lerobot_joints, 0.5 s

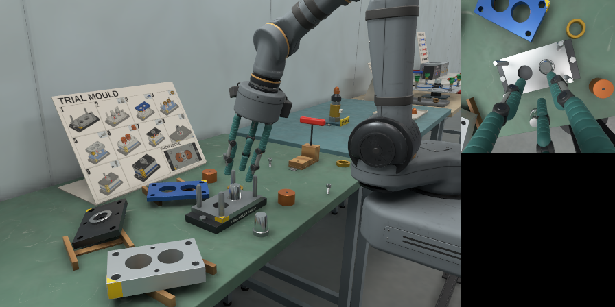R joints -61 57 -3 130 -8 43 144, 438 170 115, 26 5 -96, 44 -90 7, 43. Torso joints 698. Base. Camera -61 819 411, 60 -74 -30, -78 -63 -1
{"j1.pos": -61.4, "j2.pos": 57.3, "j3.pos": -3.0, "j4.pos": 130.4, "j5.pos": -8.1, "j6.pos": 43.4, "j7.pos": 144.2, "grip.pos": 34, "t1.pos": 697.8, "forward.pos": 0.0, "left.pos": 0.0, "turn_left.pos": 0.0}

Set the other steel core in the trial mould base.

{"j1.pos": -75.9, "j2.pos": 68.2, "j3.pos": -4.1, "j4.pos": 131.6, "j5.pos": -10.2, "j6.pos": 44.7, "j7.pos": 129.1, "grip.pos": 38, "t1.pos": 697.9, "forward.pos": 0.0, "left.pos": 0.0, "turn_left.pos": 0.0}
